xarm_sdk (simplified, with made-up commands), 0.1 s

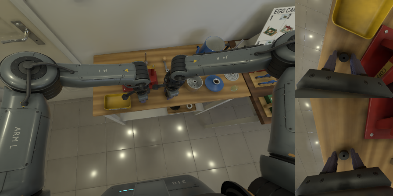R 441 -163 816, 0 0 -100, 99 17 0, 42. L 439 -3 817, 0 0 -100, 98 18 0, 42. Base. Camera 212 -7 1489, 31 -4 -95, -13 -99 0
right.set_servo_cartesian([440.6, -163.5, 816.4, 179.9, -0.1, 99.9])
right.set_gripper_position(382)
left.set_servo_cartesian([439.1, -3.1, 817.4, -179.9, 0.0, 100.1])
left.set_gripper_position(382)
base.move(0.0, 0.0, 0.0)

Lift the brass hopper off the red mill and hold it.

right.set_servo_cartesian([440.7, -163.3, 816.5, 180.0, 0.0, 99.9])
base.move(0.2, 0.0, 0.0)
